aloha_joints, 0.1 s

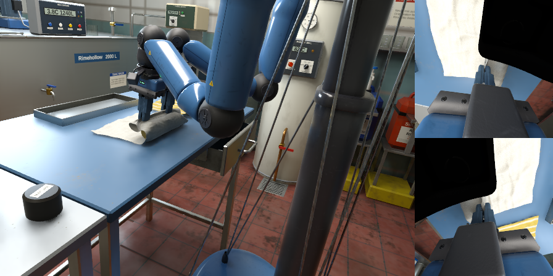R joints -30 1 118 -3 -113 -60, 400 -43 924, 12 2 -99, 99 -2 12, 8. L joints -24 -1 121 -2 -113 -68, 403 77 926, 12 -2 -99, -99 2 -12, 3. Torso joints 720. Base. Camera -91 743 1194, 36 -86 -37, -90 -42 10
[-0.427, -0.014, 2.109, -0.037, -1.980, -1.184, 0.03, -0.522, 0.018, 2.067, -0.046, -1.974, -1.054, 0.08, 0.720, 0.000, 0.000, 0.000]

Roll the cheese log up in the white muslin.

[-0.413, 0.016, 2.037, -0.029, -1.973, -1.195, 0.31, -0.498, 0.048, 1.994, -0.026, -1.971, -1.069, 0.32, 0.720, 0.000, 0.000, 0.000]
